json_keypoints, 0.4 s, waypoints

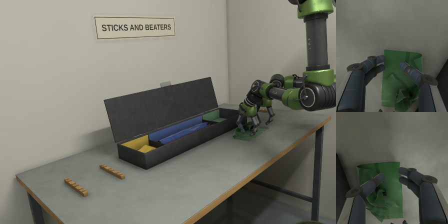R 421 -113 843, 0 0 -100, -100 -7 0, 28, tips 0 -23 146, 12 22 146, -12 22 146. L 400 93 843, 0 0 -100, 99 10 0, 28, tips 0 23 146, 12 -22 147, -12 -22 147. Base. Camera -291 1261 1295, 72 -65 -24, -68 -72 -8
{"right": {"points": [421.2, -112.8, 963.4, 444.8, -111.0, 843.3, 396.8, -114.6, 843.4], "thumb": [0.0, -23.4, 145.6], "index": [11.5, 21.6, 146.2], "middle": [-11.5, 22.1, 146.2]}, "left": {"points": [400.6, 93.2, 962.7, 424.3, 95.9, 842.6, 376.4, 91.0, 842.7], "thumb": [0.0, 23.3, 145.8], "index": [11.5, -21.9, 146.8], "middle": [-11.5, -22.1, 146.8]}, "base": [0.0, 0.0, 0.000]}

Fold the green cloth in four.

{"right": {"points": [425.0, -115.4, 936.5, 448.8, -113.6, 816.4, 400.6, -117.1, 816.6], "thumb": [0.0, -23.4, 145.1], "index": [11.5, 22.0, 146.3], "middle": [-11.5, 22.4, 146.3]}, "left": {"points": [404.8, 93.5, 937.0, 429.4, 96.1, 817.1, 381.3, 91.5, 816.8], "thumb": [0.0, 23.2, 145.9], "index": [11.5, -21.8, 146.8], "middle": [-11.5, -22.6, 146.9]}, "base": [0.0, -0.1, 0.000]}
